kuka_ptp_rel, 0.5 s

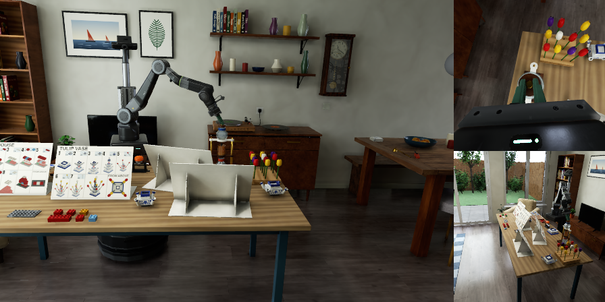R joints -61 44 60 20 49 140, 397 611 359, -1 53 -85, 100 2 0, 14. Torso joints 526. Base. Camera 2364 22 732, -92 29 -27, 30 95 3

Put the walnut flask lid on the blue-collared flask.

PTP_REL {A1 0.05, A2 0.60, A3 0.46, A4 0.39, A5 -0.95, A6 -0.55}
GRIP(6.5)
